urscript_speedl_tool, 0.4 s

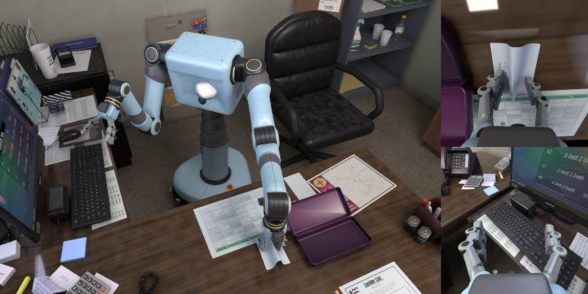R -513 834 961, -35 50 -79, -92 -1 40, 104. L 145 989 573, 0 100 0, -97 0 -26, 42. Camera 999, -2 68 73, 100 2 0

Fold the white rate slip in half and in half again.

speedl(in_tool([0.000, -0.001, 0.001, 0.00, 0.00, 0.00]), a=5) # right
rq_move(0) # right
speedl(in_tool([0.000, 0.001, -0.065, 0.00, -0.01, 0.00]), a=5) # left
rq_move(191) # left
